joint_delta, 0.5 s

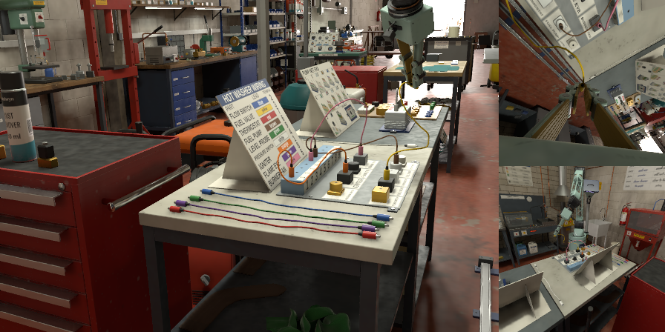R joints 45 12 120 -48 36 -57, 399 -583 1136, -7 -55 -83, 77 -56 30, 14. Torso joints 46. Base. Camera 231 980 1315, 40 -87 -28, -91 -41 -3

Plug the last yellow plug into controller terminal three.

R519477476858469300487 B500500500
